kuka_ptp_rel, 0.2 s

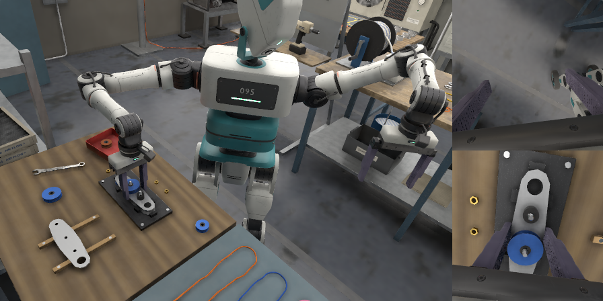R joints 73 69 -73 116 -95 94 -4, 399 -319 42, 1 0 -100, 77 -64 0, 55. L joints -12 125 18 96 124 -90 16, 398 429 242, 0 0 -100, 0 -100 0, 128. Torso joints 371. Base. Camera 1155 -7 845, -79 -3 -61, -11 99 9

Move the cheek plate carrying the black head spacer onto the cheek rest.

R: PTP_REL {A1 0.90, A2 0.02, A3 0.69, A4 0.14, A5 0.96, A6 1.24, A7 0.12}
R: GRIP(45.1)
L: PTP_REL {A1 0.07, A2 -0.05, A3 -0.03, A4 0.04, A5 -0.03, A6 -0.02, A7 0.01}
